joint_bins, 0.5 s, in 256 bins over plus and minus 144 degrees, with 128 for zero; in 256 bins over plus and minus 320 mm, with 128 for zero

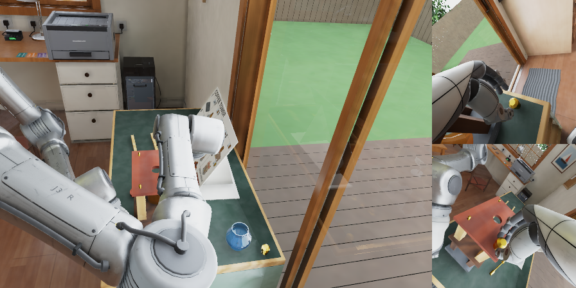R joints 45 63 -54 125 84 -54 -22, 514 -155 288, 1 3 -100, 9 100 3, 19, tips 15 31 134, 26 66 135, 6 65 136, -11 47 60. L joints 26 10 -83 100 7 -59 33, 352 -177 66, 0 0 -100, -45 89 0, 41, tips 14 -22 134, 26 -79 135, 7 -79 135, -11 -43 71. Torso joints 923. Base. Camera 205 -751 866, 48 67 -57, 84 -53 9

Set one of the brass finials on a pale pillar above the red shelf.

128 128 128 128 128 128 128 51 128 120 130 129 132 129 128 132 130 128 128 128 127 127 128 124 127 132 128 75 129 126 128 128 130 128 128 130 128 128 128 128 128 128 128 128
